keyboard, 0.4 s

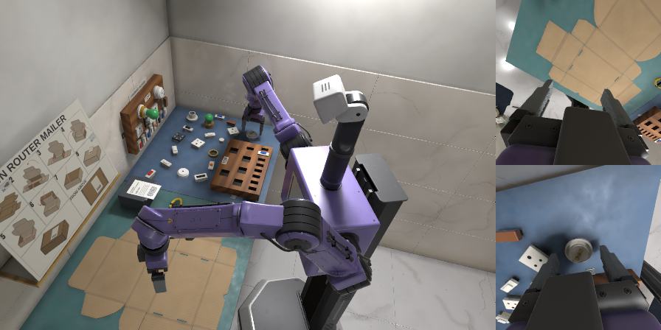R 105 1115 1415, 0 100 0, 97 0 -24, 80. L -171 888 492, 0 100 0, -18 0 98, 94. Base. Camera 1162, 5 69 72, 100 -7 0

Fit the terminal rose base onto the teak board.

R> f14
